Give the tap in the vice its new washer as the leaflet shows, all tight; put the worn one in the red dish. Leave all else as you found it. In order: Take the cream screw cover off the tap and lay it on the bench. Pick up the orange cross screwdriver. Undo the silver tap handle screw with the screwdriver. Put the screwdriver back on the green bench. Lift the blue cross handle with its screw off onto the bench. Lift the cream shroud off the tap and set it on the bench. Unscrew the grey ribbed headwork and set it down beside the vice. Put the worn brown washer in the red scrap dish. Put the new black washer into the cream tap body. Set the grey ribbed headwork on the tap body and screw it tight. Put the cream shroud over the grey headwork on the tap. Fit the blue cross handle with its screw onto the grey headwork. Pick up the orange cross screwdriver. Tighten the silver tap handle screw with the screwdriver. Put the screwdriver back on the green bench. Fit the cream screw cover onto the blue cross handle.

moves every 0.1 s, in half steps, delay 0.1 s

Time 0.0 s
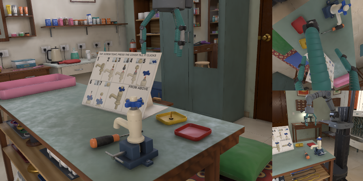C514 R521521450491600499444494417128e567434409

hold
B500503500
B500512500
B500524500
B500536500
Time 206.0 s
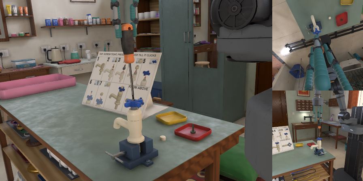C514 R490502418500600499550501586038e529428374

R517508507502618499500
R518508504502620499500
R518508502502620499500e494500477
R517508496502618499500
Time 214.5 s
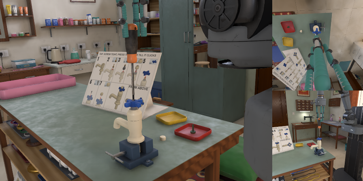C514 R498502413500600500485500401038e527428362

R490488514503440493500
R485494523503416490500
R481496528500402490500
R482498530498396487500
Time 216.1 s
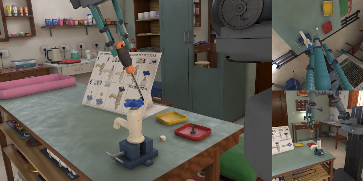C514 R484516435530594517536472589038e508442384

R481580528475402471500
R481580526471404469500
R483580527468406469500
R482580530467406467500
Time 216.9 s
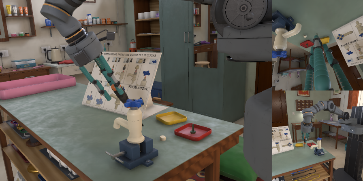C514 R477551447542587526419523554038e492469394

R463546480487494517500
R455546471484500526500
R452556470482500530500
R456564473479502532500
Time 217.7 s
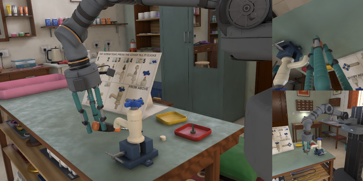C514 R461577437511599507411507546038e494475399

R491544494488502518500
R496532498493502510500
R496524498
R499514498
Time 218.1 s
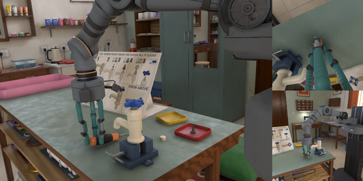C514 R459586436501600500411500546038e496479404

hold
R500504500
hold
R500500500500500500500
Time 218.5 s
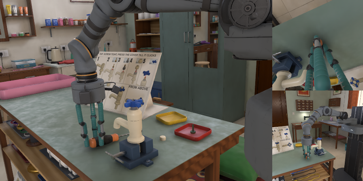C514 R459586436500600500411500546037e496480404

hold
hold
hold
R500500500500500500513
hold
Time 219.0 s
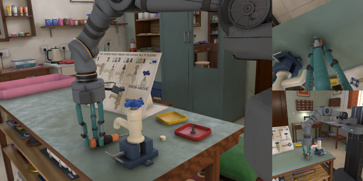C514 R459586436500600501411500546037e496480404

hold
hold
hold
R500478500
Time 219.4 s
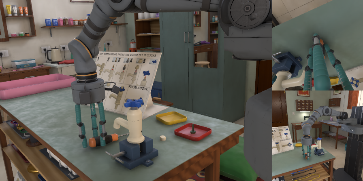C514 R459586436500600501411500546051e496480404

R500450500498500501500
R503424500502508506500
R508410501506518508500
R523406505512524513500
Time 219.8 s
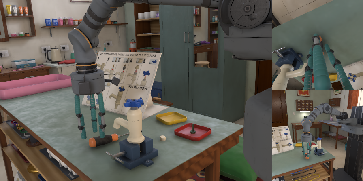C514 R459577436498600501412498548051e499472403

R542410507517526520500
R571438513516528523500
R595472516515528521500
R608498516511526512500
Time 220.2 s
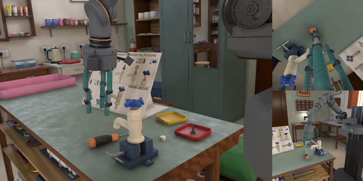C514 R468559438485598514425479562051e513449398

R605506513502524503500
R603522513493526493500
R601540511482526486500
R599554511476526483500
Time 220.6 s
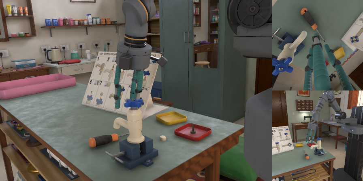C514 R491560442484597521440474575051e526441399

R594560511473526483500
R580564509475524486500
R562564505481522491500
R536560502492516496500
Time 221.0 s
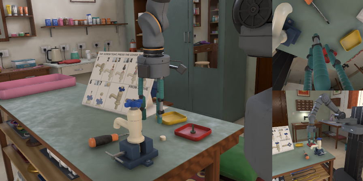C514 R511572444498600504454495588051e530450412

R516552501499510498500
R503532500
hold
hold
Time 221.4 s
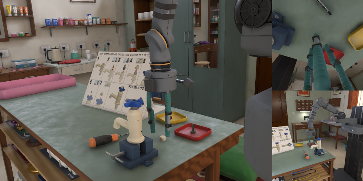C514 R516583444500600500461500592051e530458419

R500498500500500500500
hold
R499506498500500500483
R499516498
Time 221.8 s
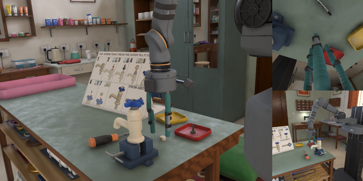C514 R516583444500600500461500592051e530458419

R499524498
R497524500
R497518500
R500508500
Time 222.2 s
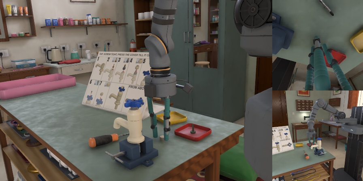C514 R516588444500600500461500592034e529461420

R502502499
hold
R500500500
R500500500500500500476
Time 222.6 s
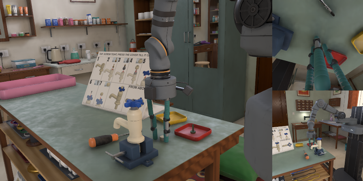C514 R516589444500600500461500592034e528462421

hold
R500500500
hold
hold
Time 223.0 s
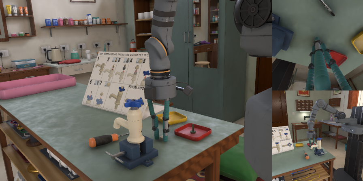C514 R516589444500600500461500592020e528462421

hold
hold
hold
R500498500
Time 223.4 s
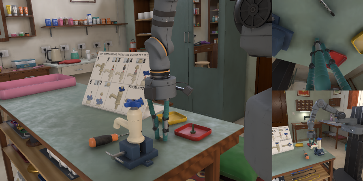C514 R516589444500600500461500592020e528462421

R500490500
R499472498
R498442497
R493416490
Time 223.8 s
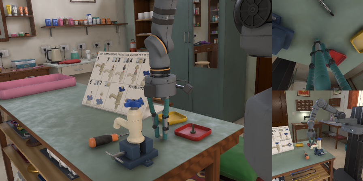C514 R515586444500600500461500592019e529460420

R488406479
R479408471499500498500
R472410464
R470412458
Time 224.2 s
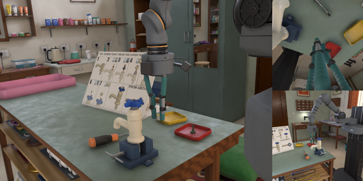C514 R513567440499600501461499592019e532446409

R470412458
R467416454
R460428447
R455444441
